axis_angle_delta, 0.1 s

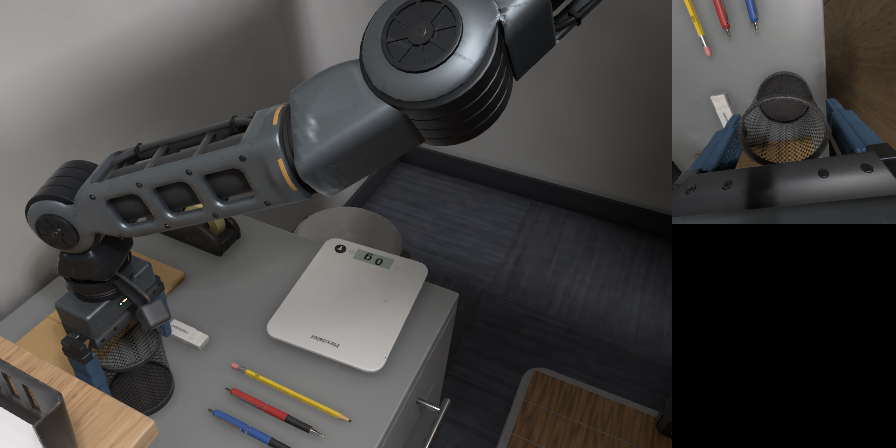R 779 395 72, -1 -1 -100, 0 100 -1, 94. Camera 345 684 651, 37 -68 -63, -88 -48 0

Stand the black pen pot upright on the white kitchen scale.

position: 0.0 0.0 0.0; gripper: 7.5
